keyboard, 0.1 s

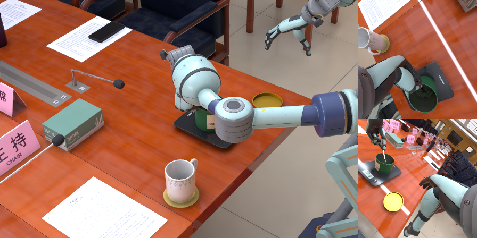R 309 1076 1661, 1 100 0, -92 1 40, 96, tips 15 -21 117, 21 115 119, 4 116 120, -13 115 117. L -6 1156 1499, 40 72 57, 35 -70 63, 0, tips 15 -40 124, 19 -53 125, 7 -45 63, -10 -44 56. Camera 2041, -3 63 78, 100 5 0

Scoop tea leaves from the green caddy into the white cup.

L> index 0 -1 0
